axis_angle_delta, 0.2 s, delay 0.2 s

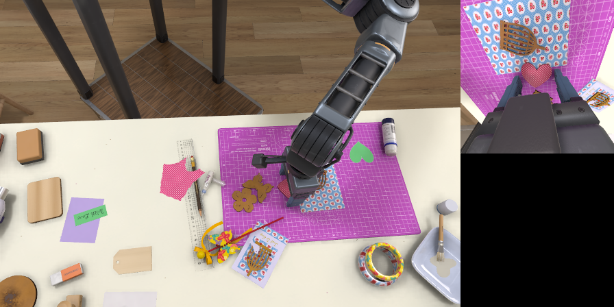R 747 -250 19, 0 0 -100, 76 -66 0, 69. Camera 792 -563 726, -26 36 -90, 76 65 4

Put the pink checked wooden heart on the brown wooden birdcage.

position: 0.1 0.0 -0.4; rotation: -0.02 -0.10 0.99 0.5
